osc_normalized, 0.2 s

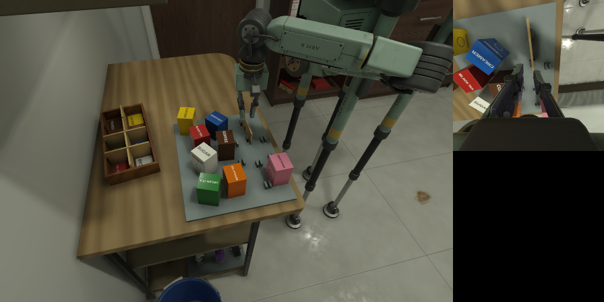R 468 139 923, 1 0 -100, -99 17 -1, 19. Base. Camera 681 687 1410, -17 -64 -75, -97 26 1

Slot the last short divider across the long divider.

[-0.053, 0.014, -0.036, 0.003, 0.007, 0.176, 0.68, 0.000, 0.000, 0.000]
